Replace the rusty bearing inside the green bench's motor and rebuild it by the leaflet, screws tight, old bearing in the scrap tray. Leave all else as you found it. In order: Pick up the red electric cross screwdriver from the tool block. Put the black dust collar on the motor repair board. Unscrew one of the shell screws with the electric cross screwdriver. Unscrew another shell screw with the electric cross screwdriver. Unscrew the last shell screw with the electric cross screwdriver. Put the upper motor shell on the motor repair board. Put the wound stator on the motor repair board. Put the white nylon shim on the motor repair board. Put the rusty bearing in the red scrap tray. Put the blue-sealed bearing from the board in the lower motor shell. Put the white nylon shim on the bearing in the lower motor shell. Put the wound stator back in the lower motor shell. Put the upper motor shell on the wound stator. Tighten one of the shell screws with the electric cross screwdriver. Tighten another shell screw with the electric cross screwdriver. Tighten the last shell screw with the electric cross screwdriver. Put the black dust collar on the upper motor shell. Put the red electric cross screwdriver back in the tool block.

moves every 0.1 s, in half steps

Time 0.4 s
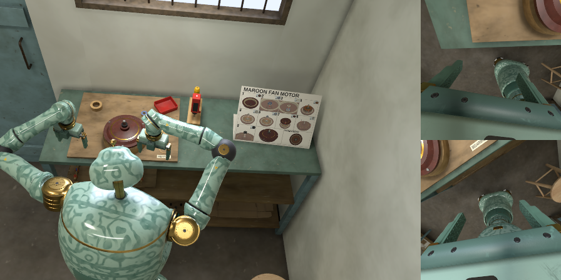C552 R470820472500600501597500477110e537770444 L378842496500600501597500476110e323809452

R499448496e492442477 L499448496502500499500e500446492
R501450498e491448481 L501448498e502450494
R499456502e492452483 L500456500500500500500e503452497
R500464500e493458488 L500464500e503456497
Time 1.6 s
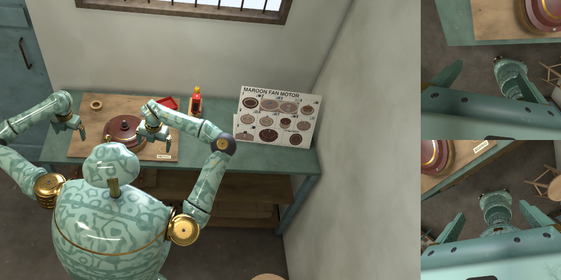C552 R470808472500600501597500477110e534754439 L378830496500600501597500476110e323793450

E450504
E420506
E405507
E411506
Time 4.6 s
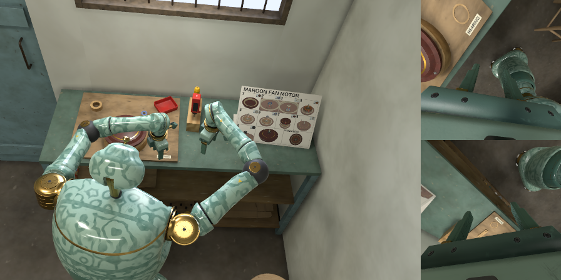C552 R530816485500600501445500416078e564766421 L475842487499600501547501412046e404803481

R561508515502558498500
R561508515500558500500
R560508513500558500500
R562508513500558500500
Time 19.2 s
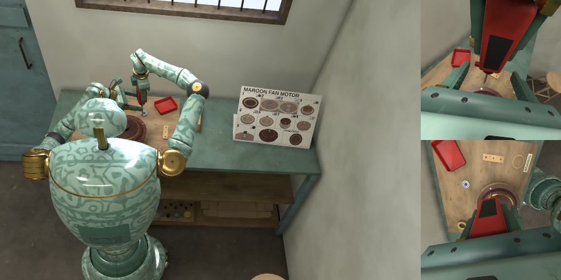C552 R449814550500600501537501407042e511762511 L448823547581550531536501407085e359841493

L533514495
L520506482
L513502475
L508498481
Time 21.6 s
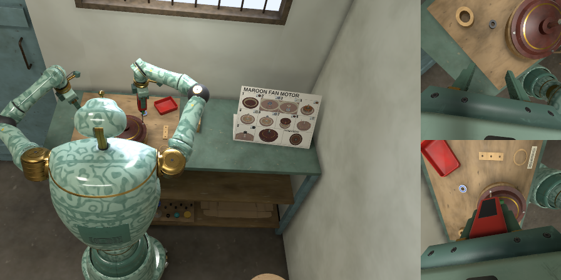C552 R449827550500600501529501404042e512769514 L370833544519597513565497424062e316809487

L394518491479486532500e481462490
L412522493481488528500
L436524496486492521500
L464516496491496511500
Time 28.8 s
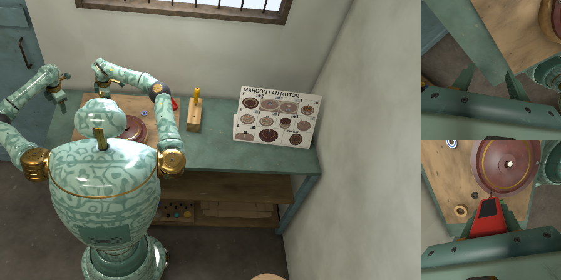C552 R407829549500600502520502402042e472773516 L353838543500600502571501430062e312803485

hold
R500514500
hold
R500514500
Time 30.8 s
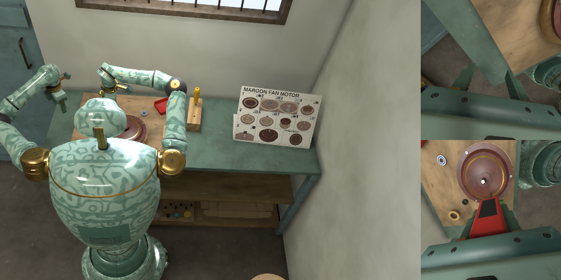C552 R419821530499600502516502401042e488765515 L353838543500600501571501430062e312803485

R557504409498506500500
R552510417498506498500
R540522438498506498500
R524530462
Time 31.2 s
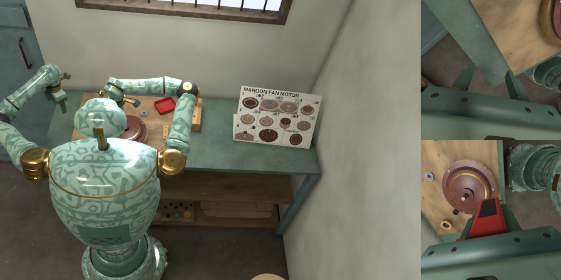C552 R428824515500600502512502401042e500767515 L353838543500600501571501430062e312803485

R510522481
hold
R500498498
hold
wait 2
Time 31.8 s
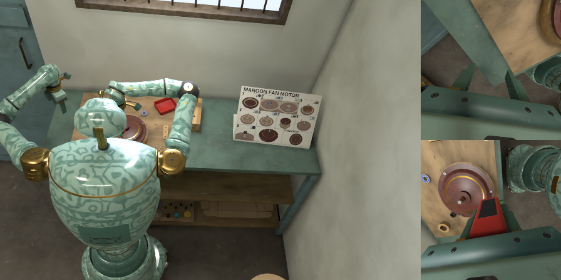C552 R429827513500600501512501401042e501769516 L353838543500600501571501430062e312803485

hold
R500498498
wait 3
R500506500
R500516500
R500516498
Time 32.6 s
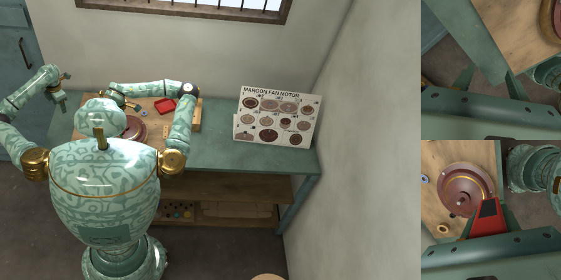C552 R429829514500600501512501401042e501770516 L353838543500600501571501430062e312803485

R500512498
R500508498
R500508498
R500512500
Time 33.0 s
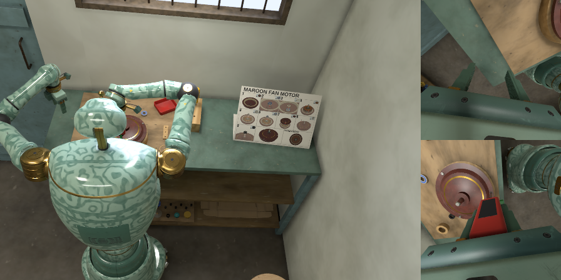C552 R429830513500600502512502401042e501771517 L353838543500600501571501430062e312803485

R500512500
hold
hold
hold
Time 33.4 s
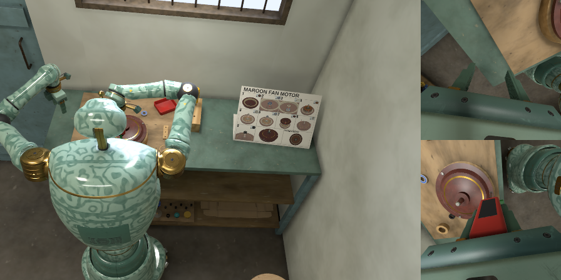C552 R429830513500600502512502401042e501771517 L353838543500600501571501430062e312803485

hold
hold
hold
hold
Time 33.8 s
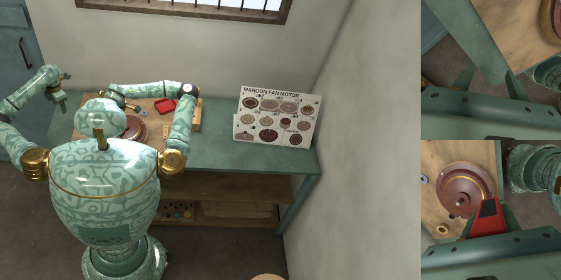C552 R429830513500600502512502401042e501771517 L353838543500600501571501430062e312803485

hold
hold
R502514500
hold
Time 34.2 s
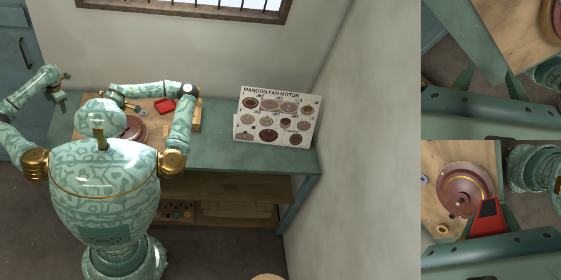C552 R429830513500600502512502401042e501771517 L353838543500600502571501430062e312803485

R502514500
hold
R500514500
hold
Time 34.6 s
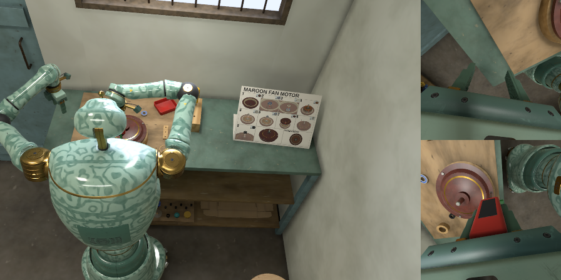C552 R429830513500600502512502401042e501771517 L353838543500600502571501430062e312803485

R500514500
hold
R502514500
hold
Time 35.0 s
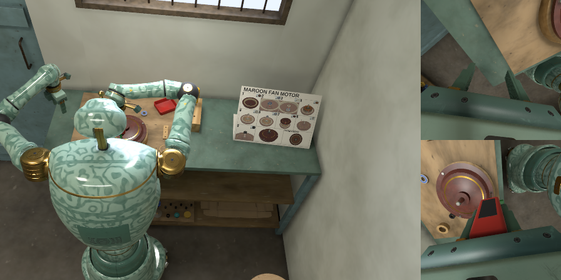C552 R429830513500600502512502401042e501770516 L353838543500600502571501430062e312803485

hold
hold
hold
hold
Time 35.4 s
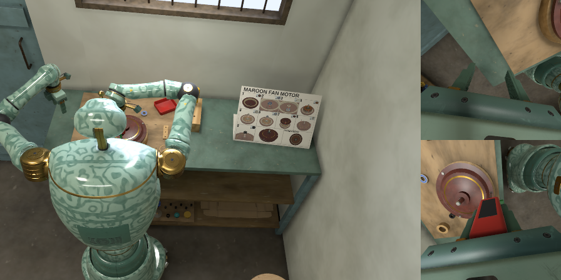C552 R429830513500600502512502401042e501771516 L353838543500600502571501430062e312803485

hold
hold
hold
hold
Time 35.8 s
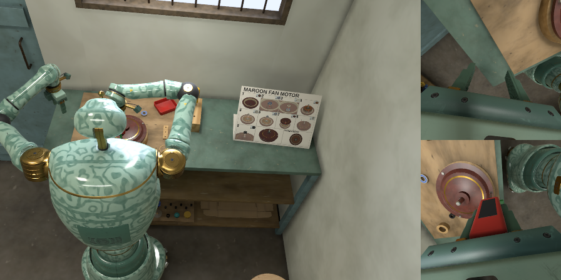C552 R429830513500600502512502401042e501771516 L353838543500600502571501430062e312803485

L534502499
R502510500 L571504497
R502488500 L597504496
R506462501 L607504497e550500545
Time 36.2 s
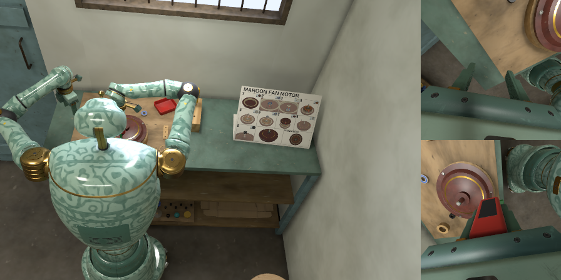C552 R429828514500600501512501401042e501770516 L369839542499600502571501430062e317803490

R523446510500498500500 L611504493e560502548
R548450521500494500500 L611504491e564500547
R575466534500490500500 L611504493e568498545
R592478543500490500500 L613504495e574498544
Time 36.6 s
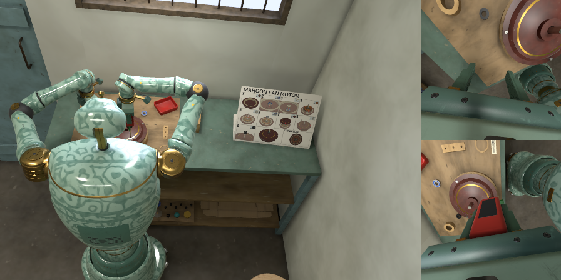C552 R441819519500600501517501401042e511765512 L392840540499600501571501430062e331802500

R600484548500490500500 L611506493e578498540
R602484548500488500500 L611504493e583498534
R602484546500488498500 L611504493e587500531
R600484546502490498500 L607506493e588500525
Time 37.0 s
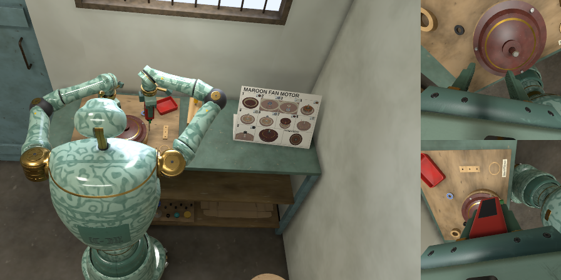C552 R463816529499600501525501403042e529765504 L416841538499600501571502430062e349802507

R600486548502490498500 L589512495e577506516
R602484548500490498500 L567516495500500498500e560512508
R600484546500490498500 L537512496
R596486546500490498500
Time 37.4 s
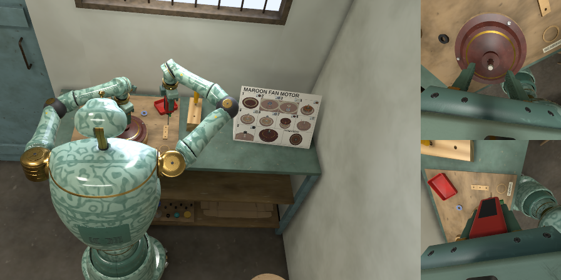C552 R485814538499600501532501405042e541765495 L428843537499600501571501430062e362803509

R582494540500490498500
R563502530500492498500 L498500500
R536504518
hold
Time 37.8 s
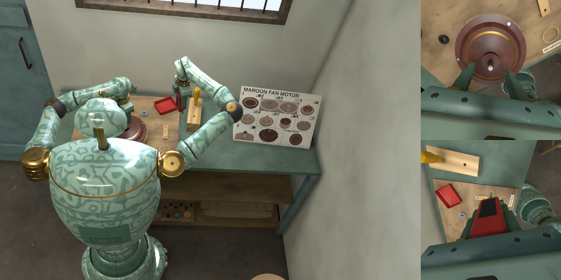C552 R496814544500600501536501407042e545767491 L428844537500600501571501430062e362803509

R500498500502500500500
R498496498
R500496498500500500500
hold
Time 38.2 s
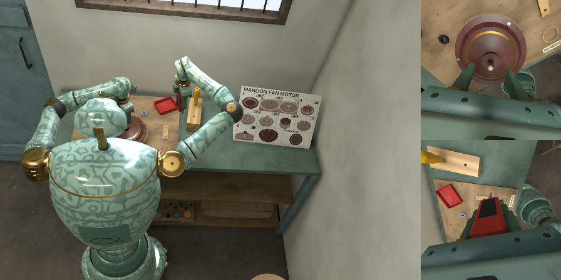C552 R496814544500600501537501407042e545767491 L428844537500600501571501430062e362803509

R498498498 L498504498
L500524498
L500544498
L500554498
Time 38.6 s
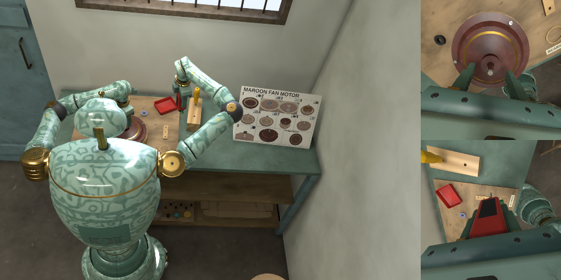C552 R496814544500600501537501407042e545767491 L428850537500600501571501430062e362807509

L498554500
L500544498500500500500
L500530498
L500516498
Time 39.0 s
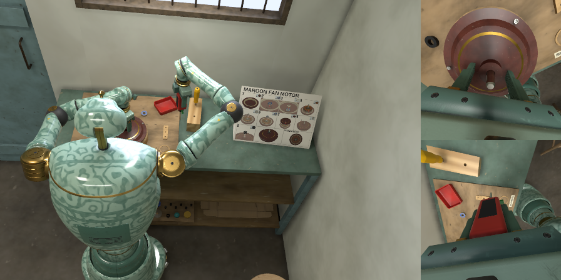C552 R496814544500600501537501407042e545767491 L428859537500600501571501430062e362813507

hold
hold
L500498500500500500460
L500498500500500500460
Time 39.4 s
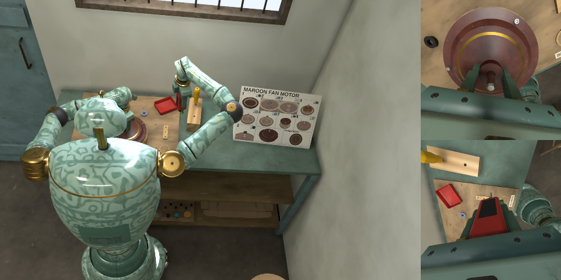C552 R496814544500600501537501407042e545767491 L428859538500600501571501430044e362814507

L500498498500500500460
L500498498500500500490
L500496498500500500490
L500488498500500500490
L500478498e502492502
L500480498
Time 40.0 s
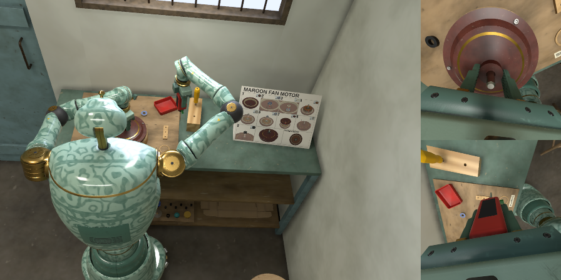C552 R496814544500600501537501407042e545767491 L428857538500600501571501430044e362813507

L500490498
L500492500
hold
hold
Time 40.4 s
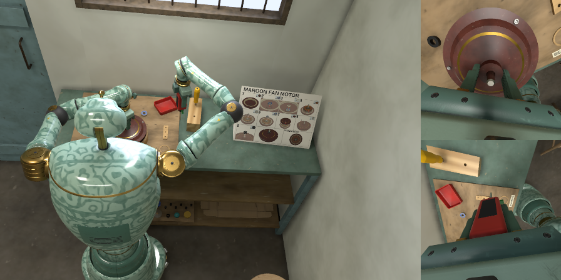C552 R496814544500600501537501407042e545767491 L428856538500600501571501430044e363812508

hold
L498462498
L500426498
L500400498
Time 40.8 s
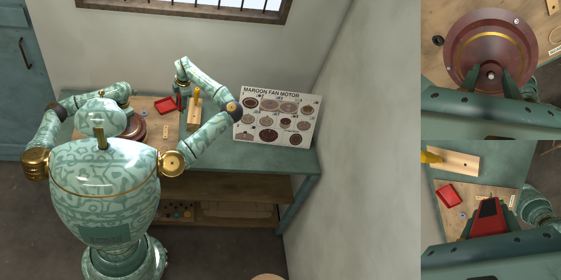C552 R496814544500600501537501407042e545767491 L428849538500600501571501430044e362807509

L496394498
L476416502e482446502
L451450507e460476496
L420480514
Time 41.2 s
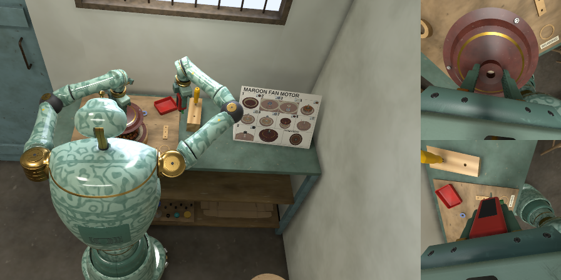C552 R496814544500600501536501407042e545767491 L423833538500600501571501430044e358796510

L400496518
L392504519
L390508519
L392510519e431526469
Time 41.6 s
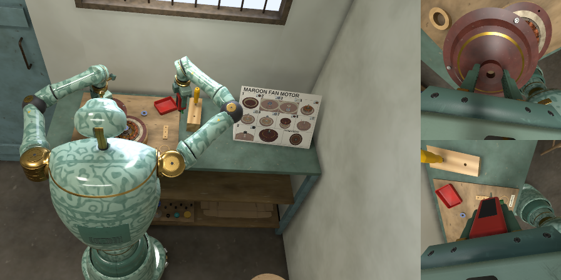C552 R496814544500600501537501407042e545767491 L402834543500600501571501429044e341797505

L394518518e439532468
L398532518
L406546517
L424566513
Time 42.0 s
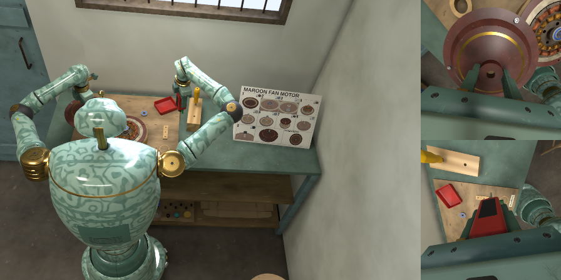C552 R496814544500600501537501407042e545767491 L380841548500600501571500429044e329805498

L443584508
L468596503
L488600499e508574477
L498592498
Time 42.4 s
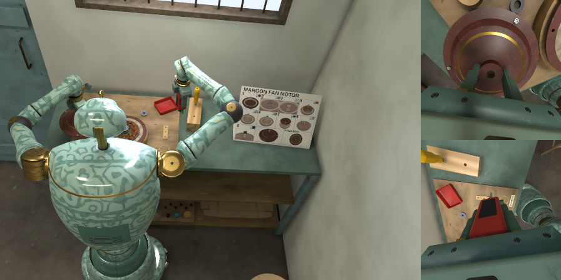C552 R496814544500600501536501407042e545767491 L372862550500600501571500430044e328820493

L502576498
L502546498
L502522498
L502504498
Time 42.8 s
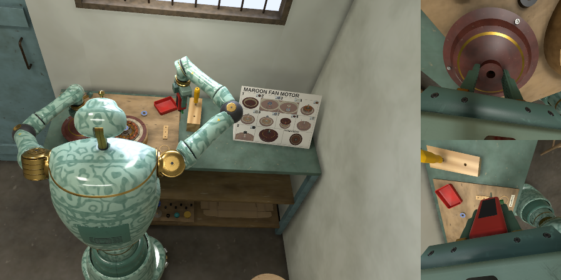C552 R496814544500600501537501407042e545767491 L372873550500600501571501430044e330827490

hold
hold
hold
L500496498
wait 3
L500498500500500500513
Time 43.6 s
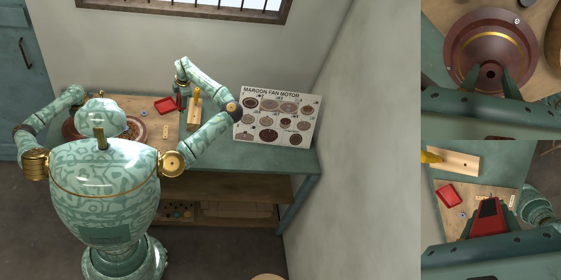C552 R496814544500600501537501407042e545767491 L372873550500600501571501430044e330827490

hold
hold
hold
L500492498
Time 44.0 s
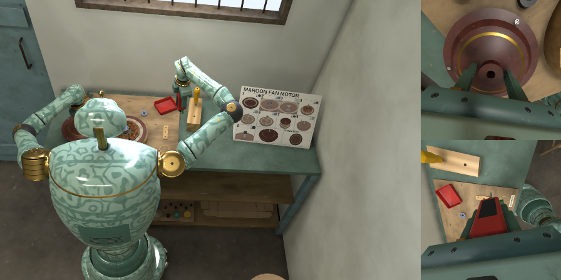C552 R496814544500600501537501407042e545767491 L372873550500600501571501430057e330827490

L500472498
L497454490502498500477
L483446472500490500500
L467448450500482500500
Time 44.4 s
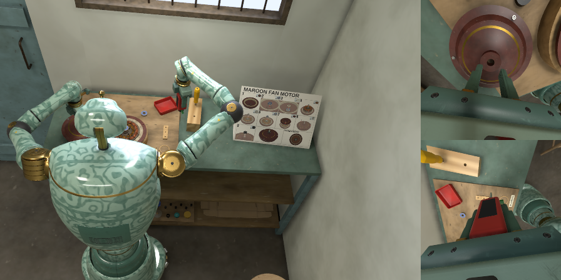C552 R496814544500600501537501407042e545767491 L370864546500600501574501433034e326822490

L455454431500478500500
L448460418498476500500
L444464414498476500500
L442464414498474500500
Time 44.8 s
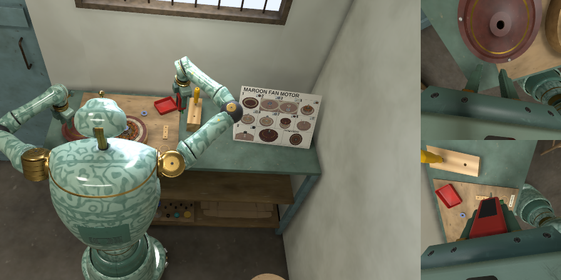C552 R496814544500600501537501407042e545767491 L358856530499600502585502447034e310814479

L444466414498474500500
L444466414498476500500
L444466414498476500500
L444464414498474500500
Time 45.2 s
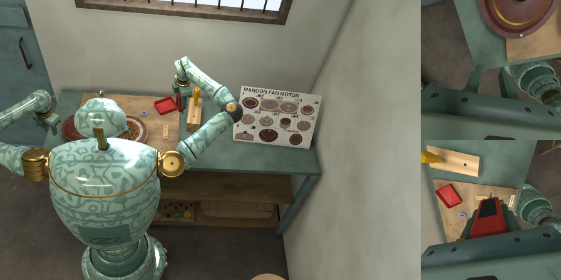C552 R496814544500600501537501407042e545767491 L346849512499600502593501463034e298805462

L442464414498474500500
L446470418498478500500
L457482431498480500500
L469494451498486500500
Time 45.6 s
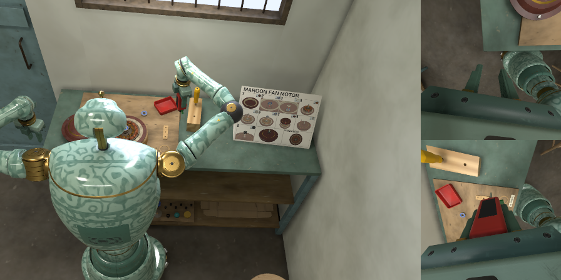C552 R496814544500600501536501407042e545767491 L336844497499600502598501479034e291796441

L484498474
L495500491498498500500
hold
hold
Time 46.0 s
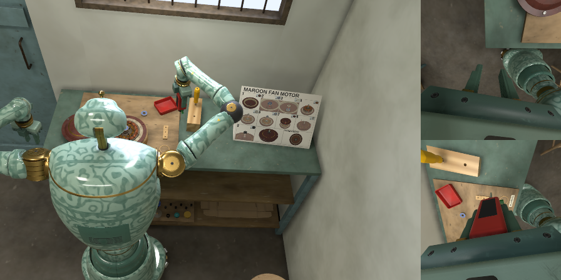C552 R496814544500600501536501407042e545767491 L334844495499600501598501480034e291794437

E506501
E527503
E557507
E583509
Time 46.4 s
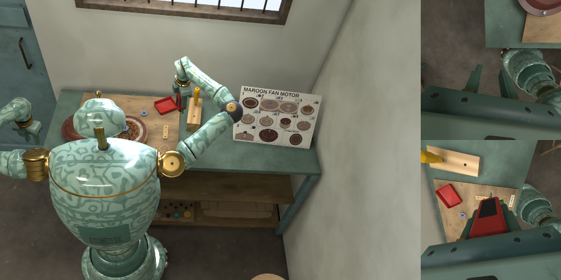C552 R496814544500600501537501407042e545767491 L334844495499600501598501480034e291794437

E593510
E579509
E550506
hold
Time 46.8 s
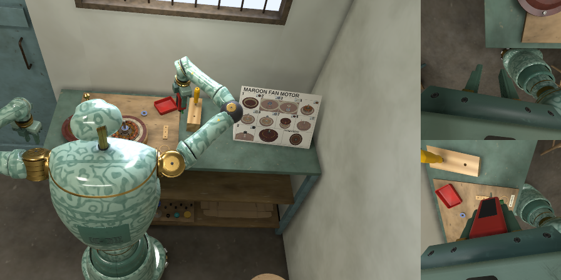C552 R496814544500600501537501407042e545767491 L334844495499600501598501480034e291794437

hold
hold
hold
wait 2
B500499499
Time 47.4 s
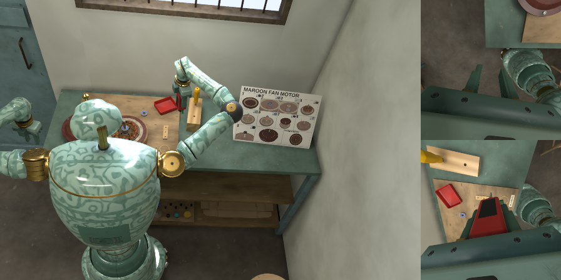C552 R496814544500600501536501407042e545767491 L334844495499600501598501480034e291794437

B501496491
B502491478
R504498500 B503486465
B504481453
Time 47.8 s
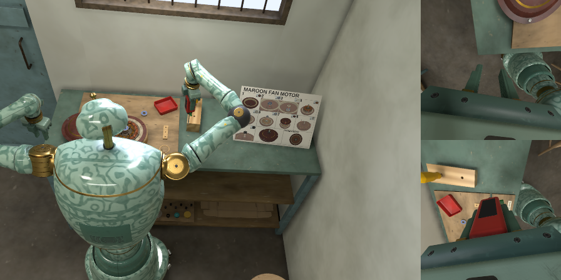C552 R510814540500600501529501404042e553767485 L345844504500600501596501473034e296794446

B505476442
B505473434
B506470428
B506469424
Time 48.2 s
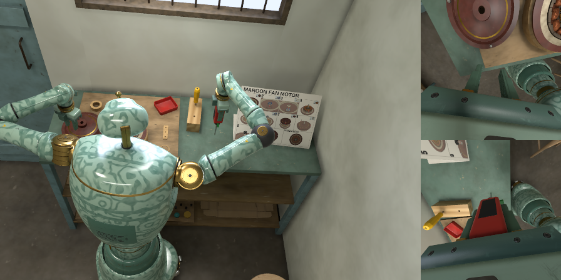C552 R544814524500600501510501400042e574767464 L376844522500600501589501454034e315794474

B506469424
B505469426
B505471431
B505475439
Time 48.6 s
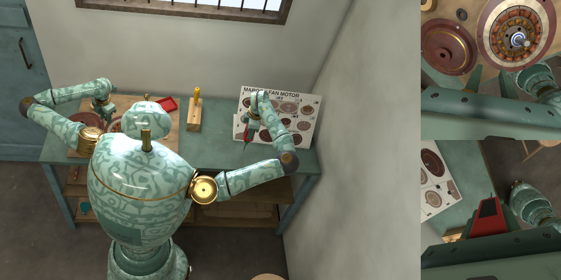C552 R577814501500600501488501401042e594767434 L412844534500600501577501436034e342794501

B504479449
B503484460
B503489473
B502495487
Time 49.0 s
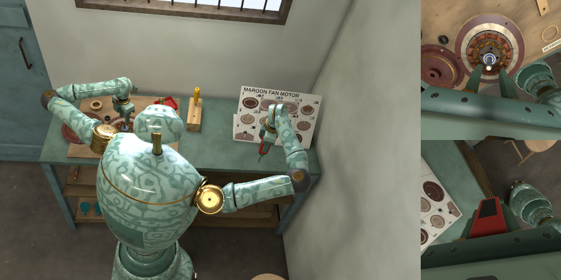C552 R591814487500600501478501402042e601767416 L430844537500600501570501428034e360794513

hold
hold
hold
hold
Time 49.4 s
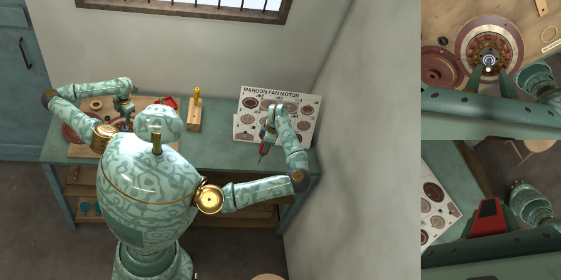C552 R591814487501600501478501403042e602767415 L430844538500600501570501428034e361794514

hold
hold
L488494498500498500500
L482488497500496500500
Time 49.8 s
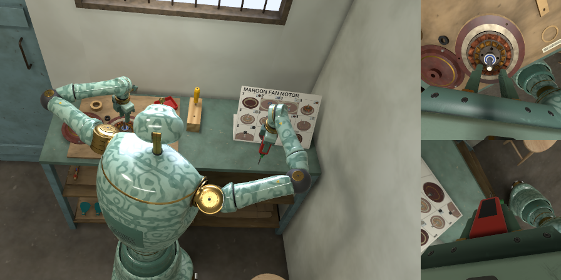C552 R591814487500600501478501402042e602767415 L428843538500600501571501429034e360793513

L486490496
hold
hold
hold
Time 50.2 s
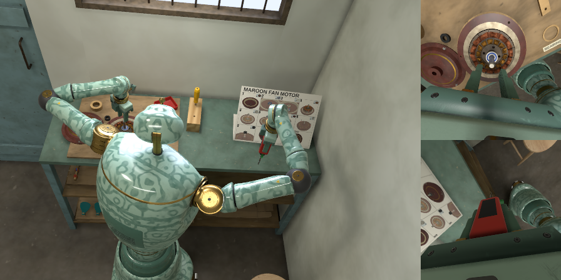C552 R591814487500600501478501402042e602767415 L427842537500600501571501430034e359792511

L502528500
L504556502
L504568502
L502562502
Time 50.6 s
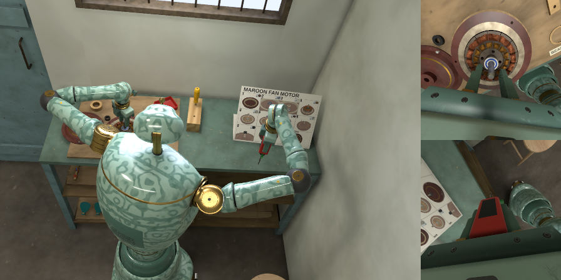C552 R591814487500600501478501402042e602767415 L428854538500600501571501430034e360794512

L500548500
L498532498
L500516498
hold
